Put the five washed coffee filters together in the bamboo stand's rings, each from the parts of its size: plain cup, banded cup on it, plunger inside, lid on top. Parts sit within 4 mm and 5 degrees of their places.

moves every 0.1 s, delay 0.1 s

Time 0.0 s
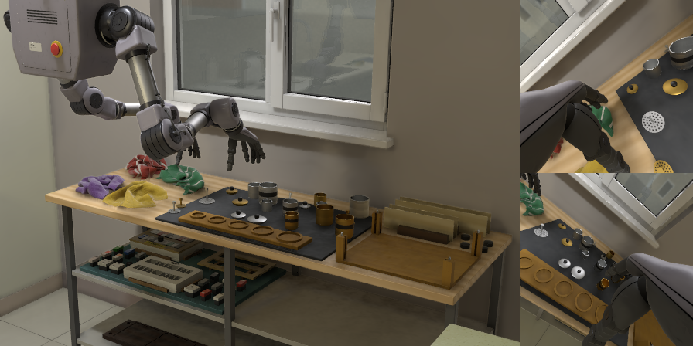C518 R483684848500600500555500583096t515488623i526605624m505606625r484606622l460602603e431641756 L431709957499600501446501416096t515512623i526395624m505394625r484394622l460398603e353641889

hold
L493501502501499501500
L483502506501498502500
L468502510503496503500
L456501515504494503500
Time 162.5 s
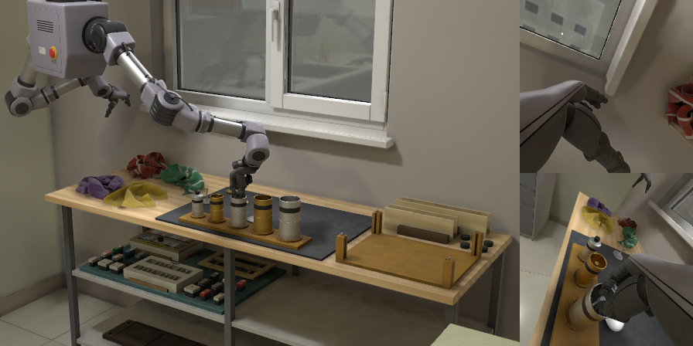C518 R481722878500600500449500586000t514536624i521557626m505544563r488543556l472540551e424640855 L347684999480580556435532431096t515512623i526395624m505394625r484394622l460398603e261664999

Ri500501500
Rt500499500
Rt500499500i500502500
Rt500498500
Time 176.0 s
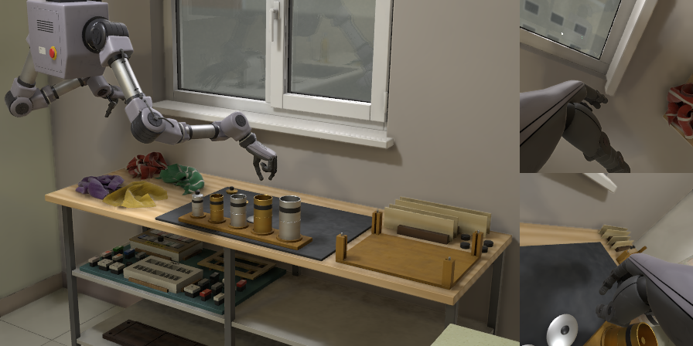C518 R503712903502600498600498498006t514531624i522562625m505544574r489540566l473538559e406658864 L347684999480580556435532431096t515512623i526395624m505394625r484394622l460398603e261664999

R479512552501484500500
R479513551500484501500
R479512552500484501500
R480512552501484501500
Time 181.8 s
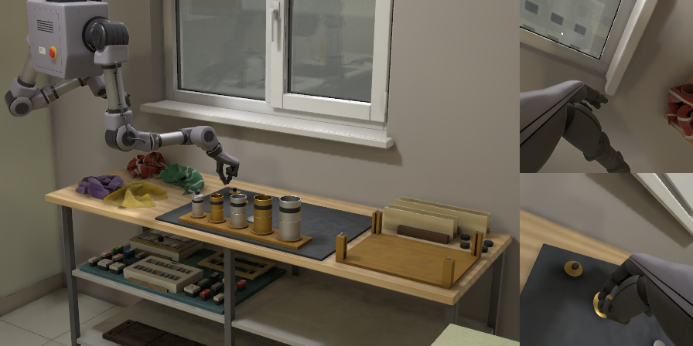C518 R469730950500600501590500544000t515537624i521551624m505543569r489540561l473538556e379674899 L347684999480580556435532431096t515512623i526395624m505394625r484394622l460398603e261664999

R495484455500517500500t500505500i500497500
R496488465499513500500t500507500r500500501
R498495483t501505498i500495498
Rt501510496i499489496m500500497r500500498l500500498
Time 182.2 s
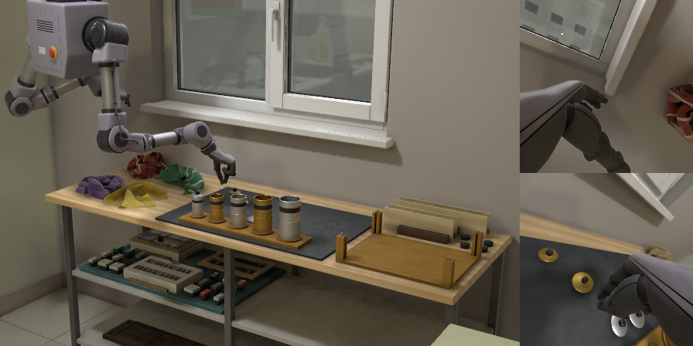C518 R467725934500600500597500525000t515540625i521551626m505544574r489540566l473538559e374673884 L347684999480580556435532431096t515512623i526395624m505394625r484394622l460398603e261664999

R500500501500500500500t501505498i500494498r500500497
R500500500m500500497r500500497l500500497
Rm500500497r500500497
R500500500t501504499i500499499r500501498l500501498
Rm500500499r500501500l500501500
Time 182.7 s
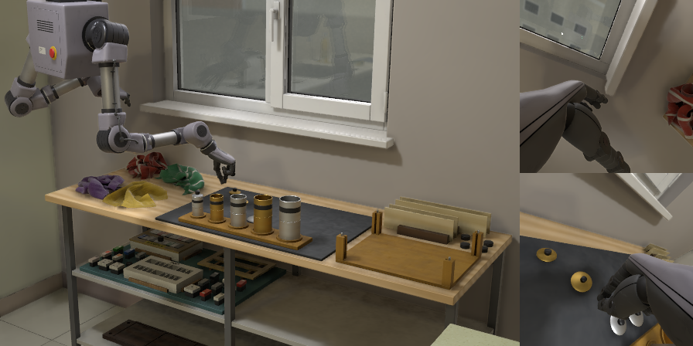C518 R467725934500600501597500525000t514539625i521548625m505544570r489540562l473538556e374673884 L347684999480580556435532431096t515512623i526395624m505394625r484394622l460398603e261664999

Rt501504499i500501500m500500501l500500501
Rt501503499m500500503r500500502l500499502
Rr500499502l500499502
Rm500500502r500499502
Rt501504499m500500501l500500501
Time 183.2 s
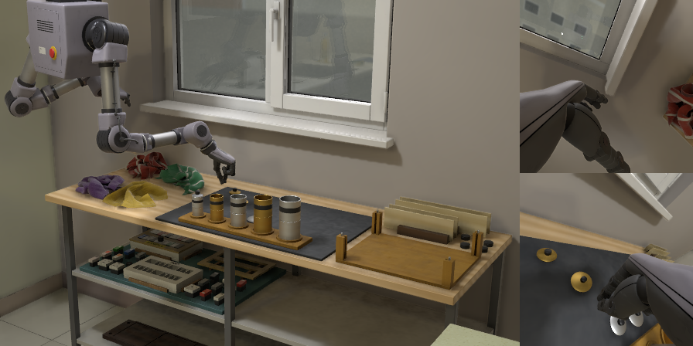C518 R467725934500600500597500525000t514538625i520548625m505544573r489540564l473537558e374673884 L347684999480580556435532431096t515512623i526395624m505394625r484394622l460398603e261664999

Rr500500501
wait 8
Ri500502500
Rt500503499
hold
hold
Rt501504499
hold
hold
hold
hold
hold
Rt501503499
hold
hold
Rt501504499i500501500
Rr500500499
hold
Rm500500499l500500499
hold
hold
Ri500502500
hold
hold
hold
hold
hold
hold
hold
Rt500503499
hold
hold
hold
hold
hold
hold
hold
Rt501504499
R500500501
R502502509500499500500t501499499i501506501
R504504519500496500500t501490500i502518503m500500502r500500501l500500501
R506505531500491500500t501484500i502522502r500500502l500500502
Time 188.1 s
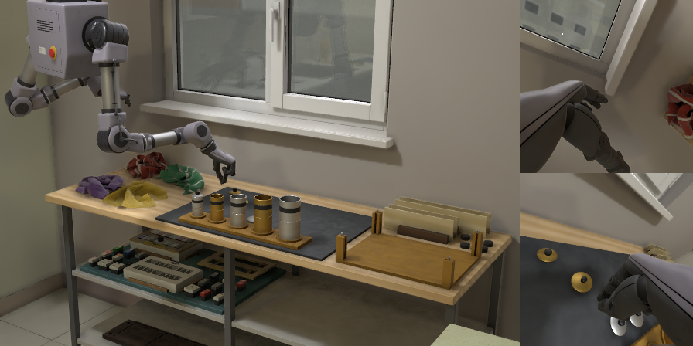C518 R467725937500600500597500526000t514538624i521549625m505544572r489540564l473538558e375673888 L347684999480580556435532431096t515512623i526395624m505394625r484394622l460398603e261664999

R507507539500485500500t500485500i502522501m500500502
R508508543500482500500t500492500
R509508545500481500500i500503498
R509508544500482500500
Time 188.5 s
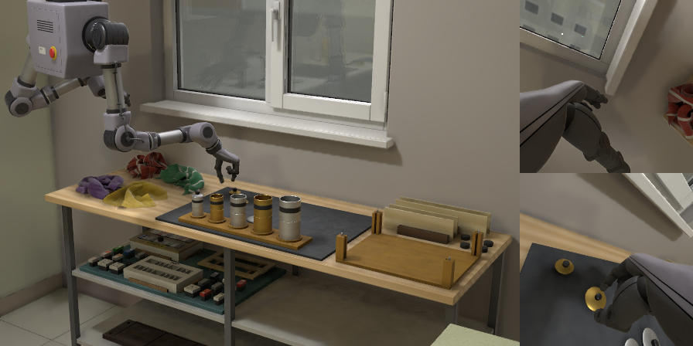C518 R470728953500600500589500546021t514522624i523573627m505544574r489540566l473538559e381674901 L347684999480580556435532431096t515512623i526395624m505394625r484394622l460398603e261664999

R508508543500482500500
R508510543500482500500t501501500i500499500
R508512541501482500500
R506513532501485500500t501501500i500499500
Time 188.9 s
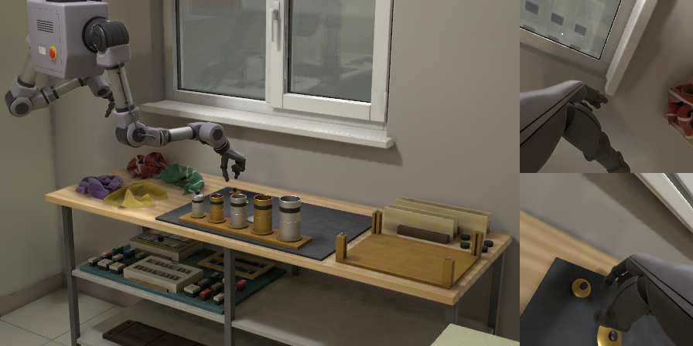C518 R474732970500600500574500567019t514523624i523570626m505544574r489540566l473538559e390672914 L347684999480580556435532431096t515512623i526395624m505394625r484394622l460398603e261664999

R504513522500489500500
R502509510500494500500
hold
hold
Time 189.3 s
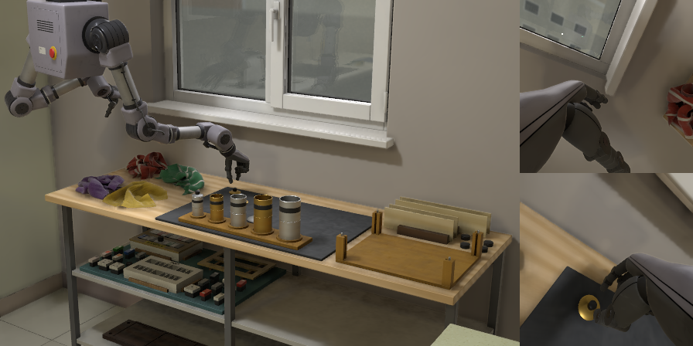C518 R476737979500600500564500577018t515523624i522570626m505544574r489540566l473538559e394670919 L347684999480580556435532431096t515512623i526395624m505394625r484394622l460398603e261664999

hold
R500510500
R500519499500500499500
R500523499
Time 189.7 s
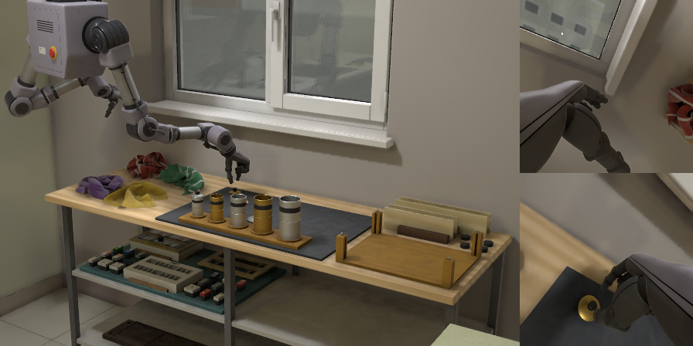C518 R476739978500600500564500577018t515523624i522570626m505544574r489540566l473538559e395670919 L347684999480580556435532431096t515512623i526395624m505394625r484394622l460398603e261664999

R500519500
R500511501
hold
hold
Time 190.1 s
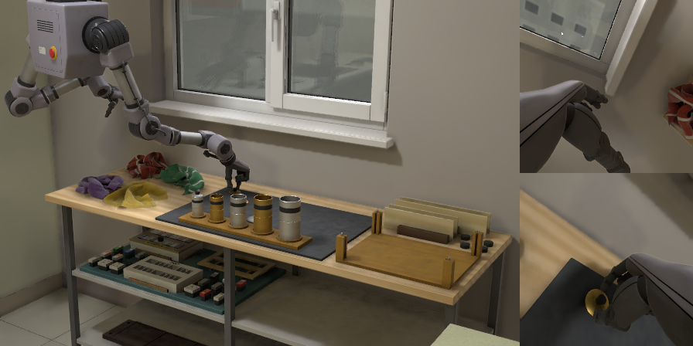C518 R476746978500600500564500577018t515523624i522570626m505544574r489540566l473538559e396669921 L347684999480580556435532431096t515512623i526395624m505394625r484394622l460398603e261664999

hold
Rt500503500i500496500
Rt500504500i500495500
Rt500504500i500495500
Rt500504500i500494500
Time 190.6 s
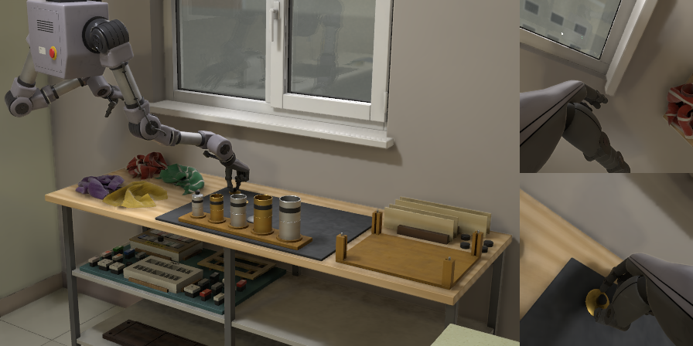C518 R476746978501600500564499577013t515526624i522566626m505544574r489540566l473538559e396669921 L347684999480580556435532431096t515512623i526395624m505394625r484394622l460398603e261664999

Rt500504500i500494500
Rt500504500i500494500
Rt500504500i500494500
Rt500501500i500499499
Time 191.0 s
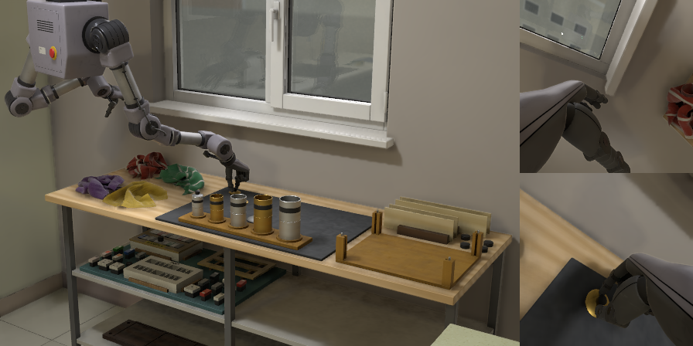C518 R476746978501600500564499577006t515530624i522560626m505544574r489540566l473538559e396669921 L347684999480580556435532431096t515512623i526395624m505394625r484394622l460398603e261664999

Rt500504499i499494498
Rt501510497i499489496m500500497r500500497l500500498
Rt502514495i499485494
Rm500500497r500500497l500500497
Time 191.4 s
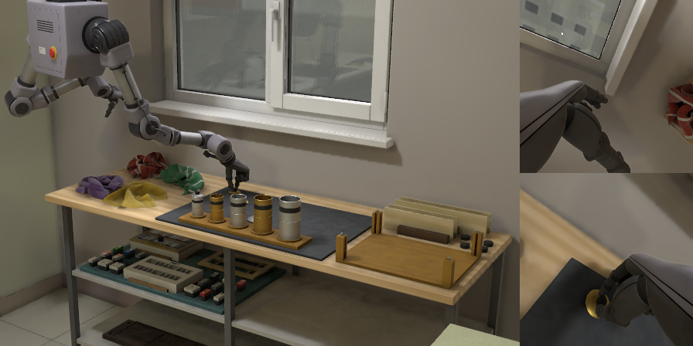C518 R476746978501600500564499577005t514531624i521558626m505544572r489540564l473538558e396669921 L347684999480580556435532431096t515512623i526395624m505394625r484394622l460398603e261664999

R500498499t503514496i499485494m500500497r500500497
R500494499i499486495m500500497l500500498
R499491495500502500500m500500497r500500497l500500498
R498489487500505500500
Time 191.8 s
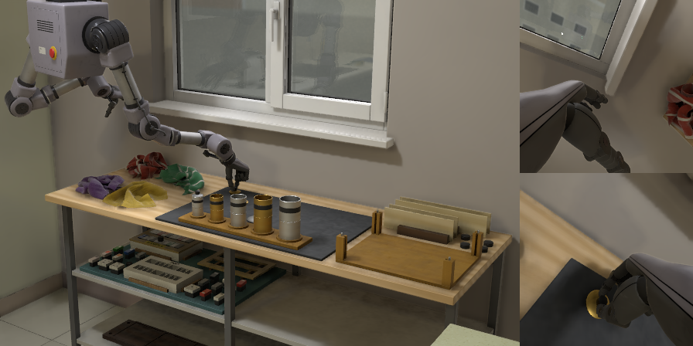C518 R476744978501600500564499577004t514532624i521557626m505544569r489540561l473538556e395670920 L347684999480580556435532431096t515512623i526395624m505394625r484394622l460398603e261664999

R496487477500508500500m500500497r500501497l500501498
R495485468499512501500
R495484463500514501500m500500497r500501498l500501498
R494484460500516500500
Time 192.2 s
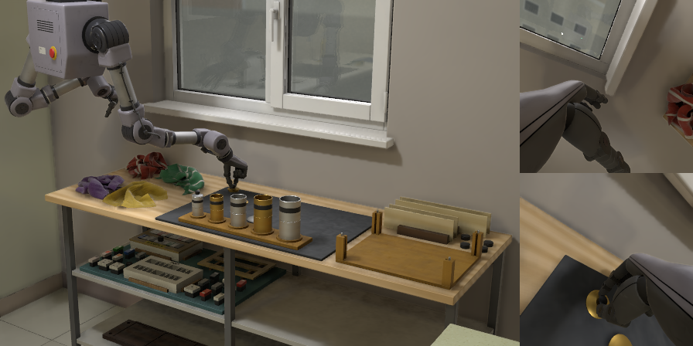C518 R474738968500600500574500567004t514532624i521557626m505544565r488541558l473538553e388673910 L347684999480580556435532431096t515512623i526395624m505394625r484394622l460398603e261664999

R493484457500517500500m500501498r500501499l500501498
R493484457500517500500
R494484458500517500500
R494484457500517500500
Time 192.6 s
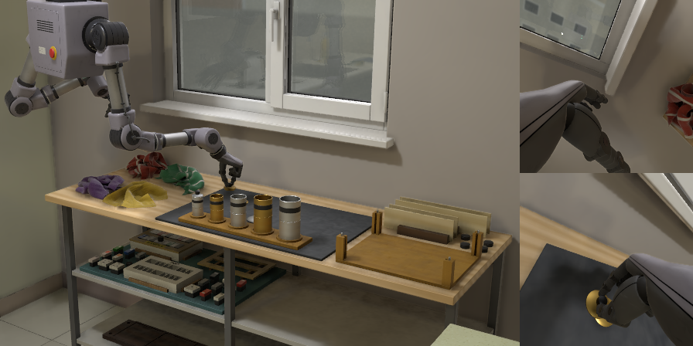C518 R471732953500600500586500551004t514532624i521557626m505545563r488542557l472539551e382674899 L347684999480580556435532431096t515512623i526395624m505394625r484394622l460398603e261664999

R494484457499517501500
R494484457499517501500
R494484457500517500500
R493484457500517500500
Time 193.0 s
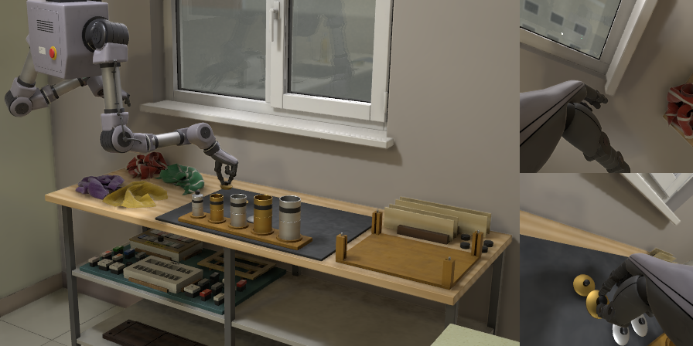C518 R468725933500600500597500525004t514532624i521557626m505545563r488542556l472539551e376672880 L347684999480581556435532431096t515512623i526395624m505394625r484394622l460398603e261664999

R493484456500517500500
R494484458500517500500
R494484457499517500500
R494484457499517501500
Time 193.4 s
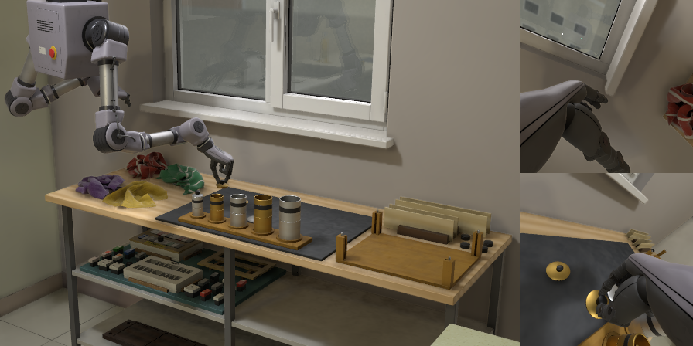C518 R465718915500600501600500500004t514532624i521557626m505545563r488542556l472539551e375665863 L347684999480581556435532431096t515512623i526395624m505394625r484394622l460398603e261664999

R494486459500516501500
R494488460500515500500
R495494465500513500500
R496500471500512500500t505514496r500501499l500501500
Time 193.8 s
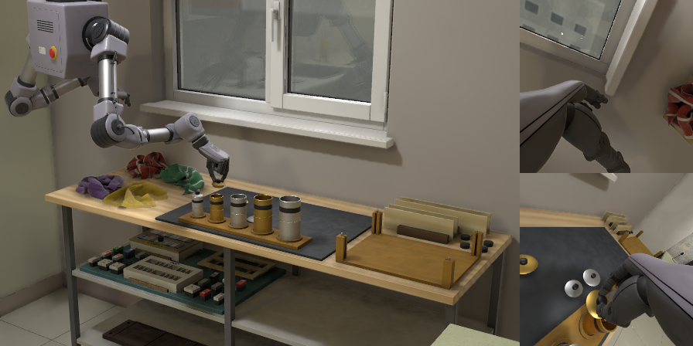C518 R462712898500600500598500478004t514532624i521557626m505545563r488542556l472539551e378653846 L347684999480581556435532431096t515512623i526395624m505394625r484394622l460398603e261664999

R497506479500509500500
R498510488499507500500
R499509495499504501500
hold
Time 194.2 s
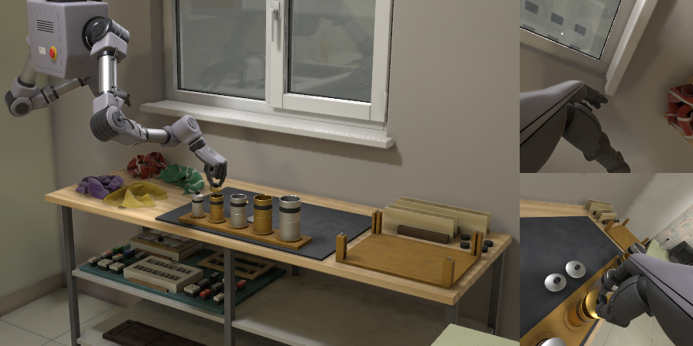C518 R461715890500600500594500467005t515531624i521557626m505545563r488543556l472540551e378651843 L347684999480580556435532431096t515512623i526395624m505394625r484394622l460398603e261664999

hold
hold
hold
hold
R502503500
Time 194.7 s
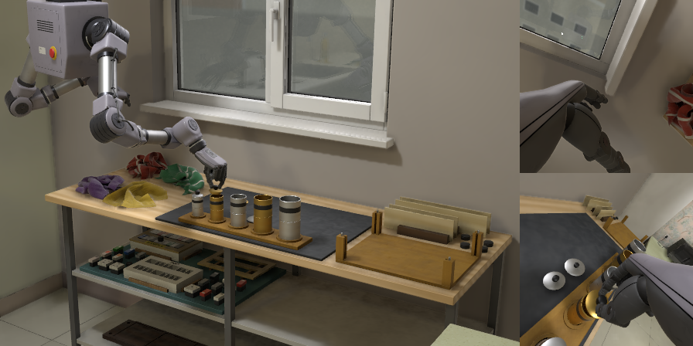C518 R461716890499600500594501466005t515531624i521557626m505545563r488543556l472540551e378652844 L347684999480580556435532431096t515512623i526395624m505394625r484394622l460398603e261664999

R503506501
R502508501
R501508501
R500508500
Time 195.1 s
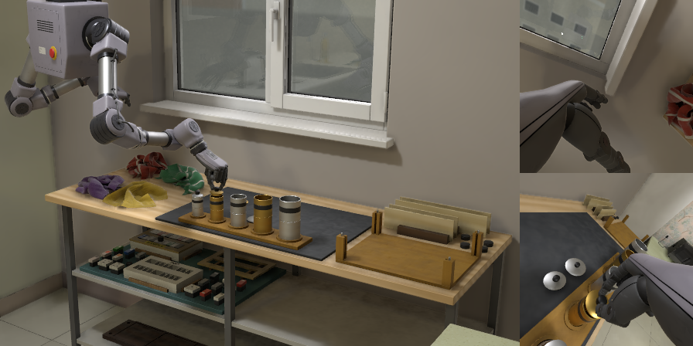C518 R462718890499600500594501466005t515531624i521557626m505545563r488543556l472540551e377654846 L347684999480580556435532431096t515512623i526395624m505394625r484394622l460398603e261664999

R500507500
hold
hold
hold
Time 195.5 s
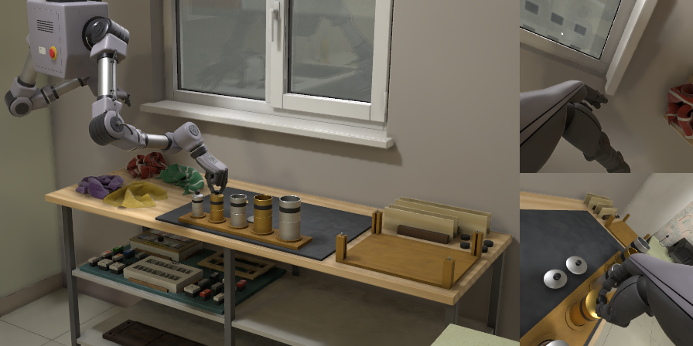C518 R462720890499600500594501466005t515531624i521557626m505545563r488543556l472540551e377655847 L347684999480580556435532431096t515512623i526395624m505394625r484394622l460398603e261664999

R500501500t501507498i499493497
Rt499500500i500499500
Rt500499500i500501500
hold
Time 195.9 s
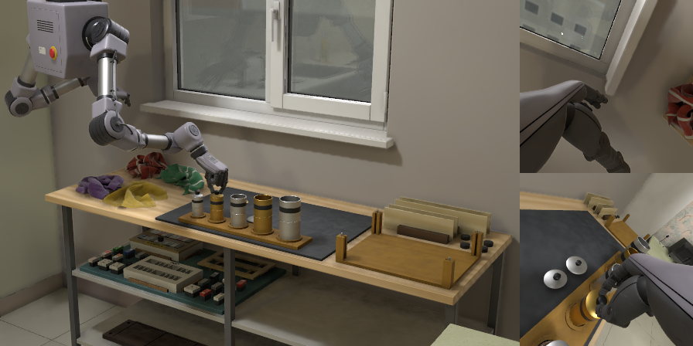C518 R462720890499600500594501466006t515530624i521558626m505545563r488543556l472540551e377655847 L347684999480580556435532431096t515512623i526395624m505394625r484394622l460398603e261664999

Rt501500500i500501500
Rt501499500i500501500
Rt501495500i501505500m500500501
Rt500491500i501512499m500499505r500498505l500498504
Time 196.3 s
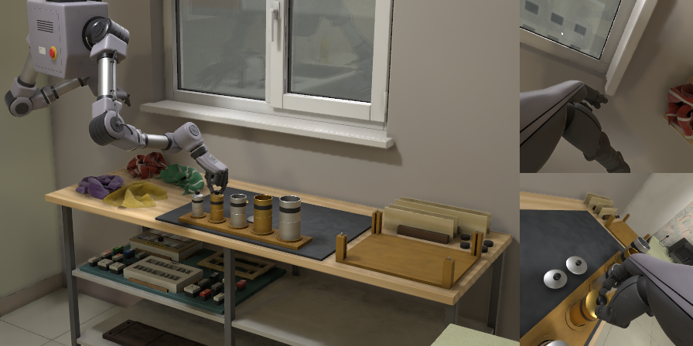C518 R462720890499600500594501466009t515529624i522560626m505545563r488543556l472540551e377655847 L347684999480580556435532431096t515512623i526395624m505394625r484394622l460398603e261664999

Rt499493500i501513499m500500506r500499505l501497505
Rt500497500i501507500m500500506r500499505l501498506
Rt500501500i500501500m500500506r500499505l500499504
Rt500502500i500498500m500499505r500499505l500500503
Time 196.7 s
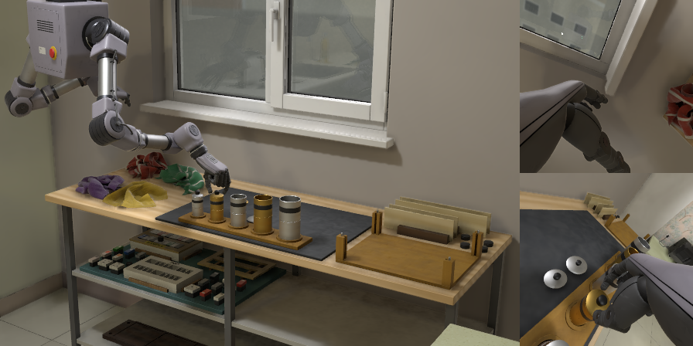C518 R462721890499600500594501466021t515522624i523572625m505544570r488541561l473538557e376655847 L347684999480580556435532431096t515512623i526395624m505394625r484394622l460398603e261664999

Ri500498500r500499504
hold
R501496502
R504488504
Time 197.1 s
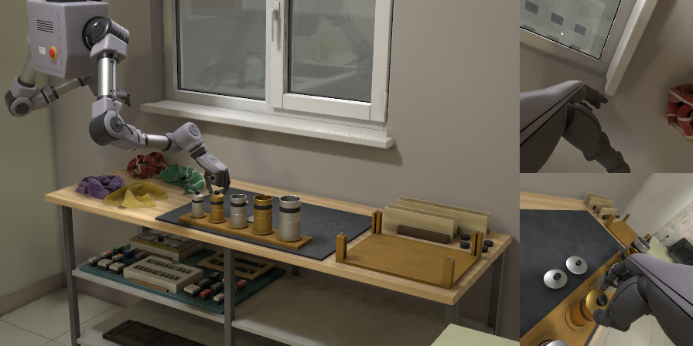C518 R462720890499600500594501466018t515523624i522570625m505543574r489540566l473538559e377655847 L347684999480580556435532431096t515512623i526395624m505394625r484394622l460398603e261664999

R511489512
R521498523500500499500
R528511533
R530520535
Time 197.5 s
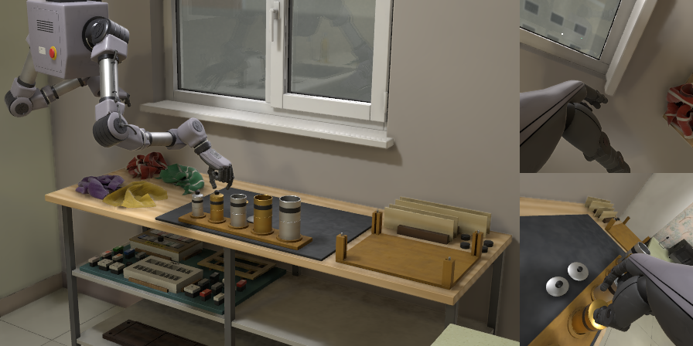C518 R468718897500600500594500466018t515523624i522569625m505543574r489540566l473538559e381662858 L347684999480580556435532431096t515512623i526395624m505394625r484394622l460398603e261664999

R527528530
R522534525
R514534516500500499500
R507528508
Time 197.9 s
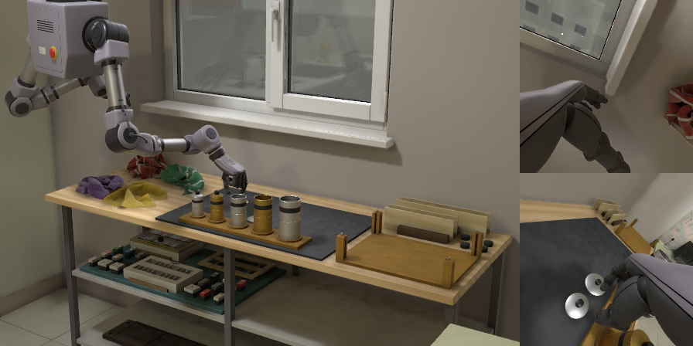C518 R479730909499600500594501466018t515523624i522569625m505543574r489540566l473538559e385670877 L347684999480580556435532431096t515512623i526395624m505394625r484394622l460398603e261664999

R502519502
R500509500
hold
hold
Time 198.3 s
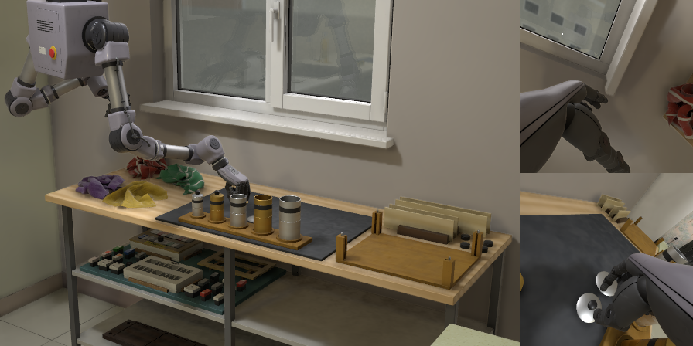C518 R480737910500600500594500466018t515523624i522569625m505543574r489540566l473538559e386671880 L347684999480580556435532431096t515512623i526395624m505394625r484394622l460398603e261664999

hold
R500509500
R501519500
R500522500
R500519500500501500500
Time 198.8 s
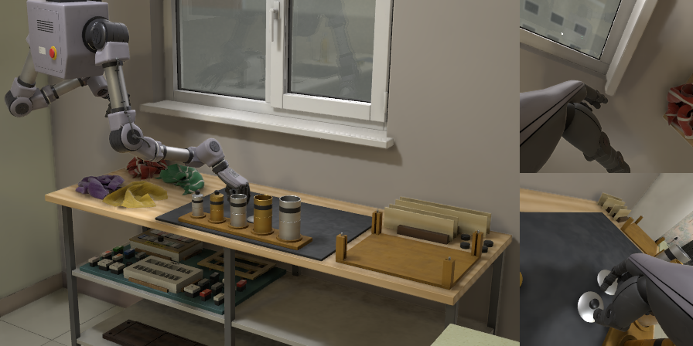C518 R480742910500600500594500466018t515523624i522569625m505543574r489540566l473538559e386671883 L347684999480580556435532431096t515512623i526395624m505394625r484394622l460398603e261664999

R499511499
R500504500
hold
hold
R500500500t500501500i500499500
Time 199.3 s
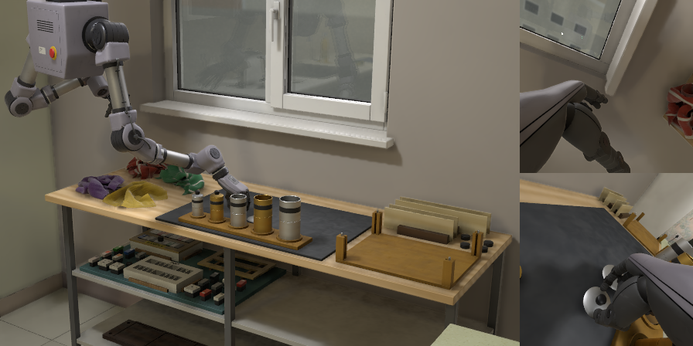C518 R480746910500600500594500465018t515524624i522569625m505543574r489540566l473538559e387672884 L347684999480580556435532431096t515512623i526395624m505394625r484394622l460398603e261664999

Rt500504500i500496500
hold
Rt500504500i500496500
Rt500504500i500496500
Rt500504500i500496500
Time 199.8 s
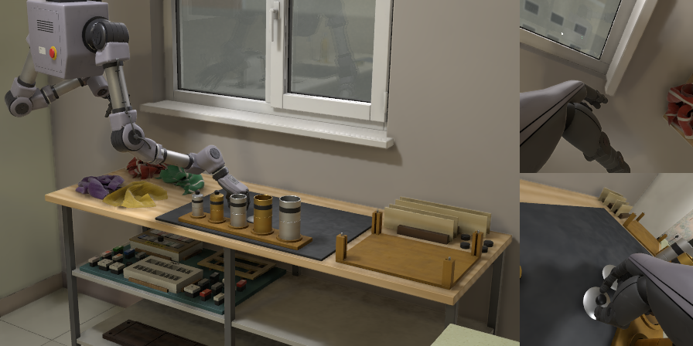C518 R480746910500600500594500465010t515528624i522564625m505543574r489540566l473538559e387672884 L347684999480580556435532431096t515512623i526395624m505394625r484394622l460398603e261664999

Rt500504500i500496500
Rt500504500i500496500
Rt500504500i500496500
Rt500502499i500498499
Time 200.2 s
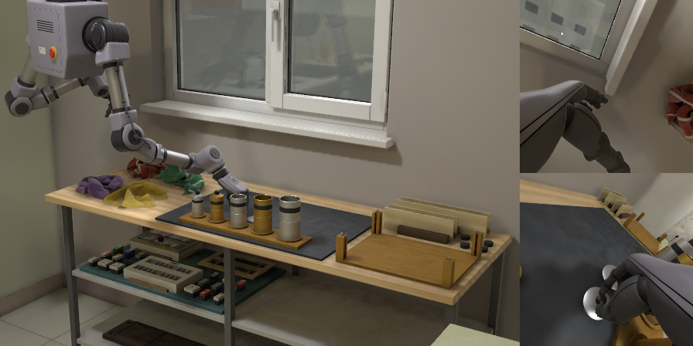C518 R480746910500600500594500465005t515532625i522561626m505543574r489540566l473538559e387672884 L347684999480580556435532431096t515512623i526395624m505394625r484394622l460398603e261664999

Rt500507498i499493497m500500498r500500499l500500499
Rt501512496i499488495m500500497r500500497l500500497
R500499500t502513496i499487495m500500497
R500496500t503513496m500500497r500500497l500500498
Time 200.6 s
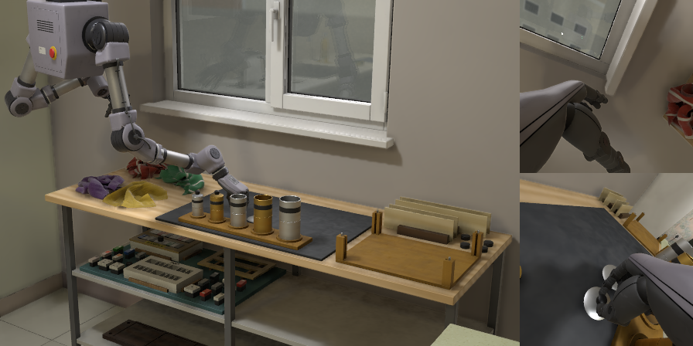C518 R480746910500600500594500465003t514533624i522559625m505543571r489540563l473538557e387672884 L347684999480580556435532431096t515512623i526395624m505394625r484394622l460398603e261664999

R500492500m500500497r500500497l500500498
R500486500m500500497l500500498
R500479500500501500500m500500497r500500497l500500498
R500473500500502500500
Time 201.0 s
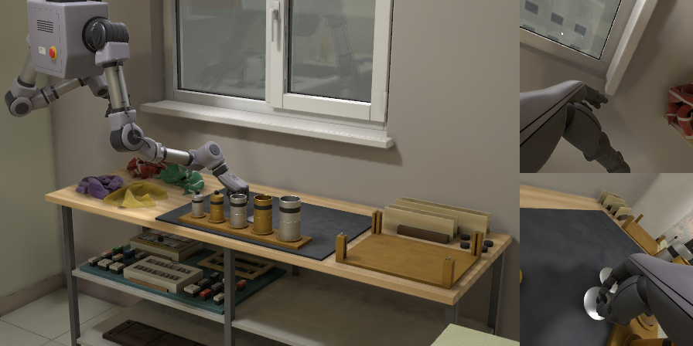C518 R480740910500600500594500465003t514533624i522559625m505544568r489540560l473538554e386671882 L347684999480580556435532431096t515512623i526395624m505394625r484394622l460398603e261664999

R500468500500503500500m500500497r500501497l500501498
R500467499
R500467497500503501500
R501467492500503501500m500501498r500501499l500501499
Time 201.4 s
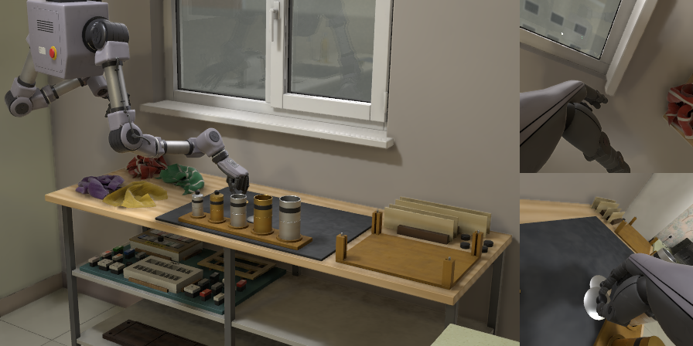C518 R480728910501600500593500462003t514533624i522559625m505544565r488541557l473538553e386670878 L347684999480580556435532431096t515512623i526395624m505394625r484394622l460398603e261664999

R502468485500503500500
R501470475500503500500
R501474467500504500500r500501499l500501499
R502479463500504500500
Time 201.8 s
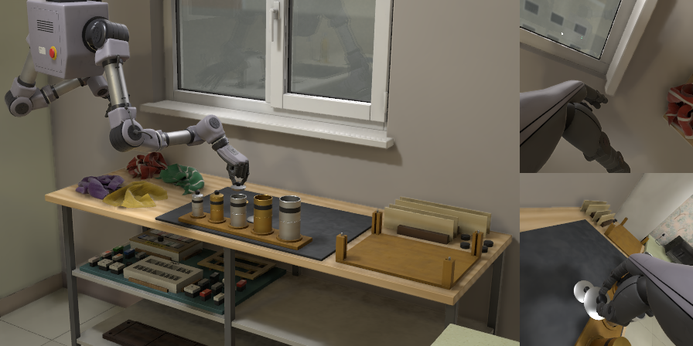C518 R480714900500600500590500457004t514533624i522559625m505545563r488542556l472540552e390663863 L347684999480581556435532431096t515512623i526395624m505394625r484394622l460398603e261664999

R502482461500503501500
R501487461500503501500
R501492464500503500500
R501498471500503500500
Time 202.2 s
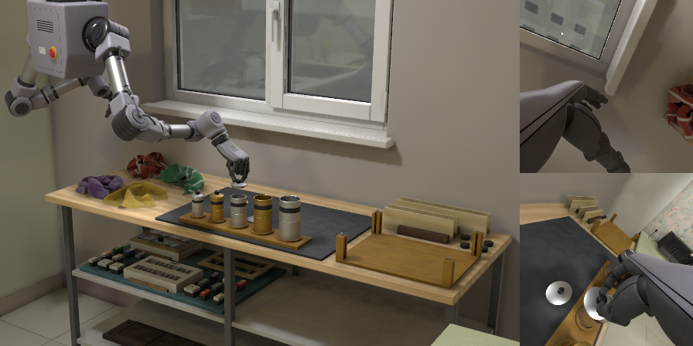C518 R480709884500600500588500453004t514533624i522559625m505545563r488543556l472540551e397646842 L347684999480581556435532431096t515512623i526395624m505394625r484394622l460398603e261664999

R501504477
R500508485
R500510492499501500500
hold
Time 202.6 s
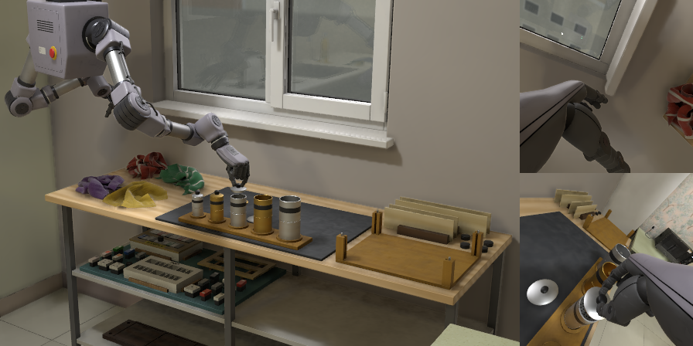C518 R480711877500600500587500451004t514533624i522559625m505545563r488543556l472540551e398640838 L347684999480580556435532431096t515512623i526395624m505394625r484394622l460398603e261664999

R500503500500501500500
R500500500
hold
hold
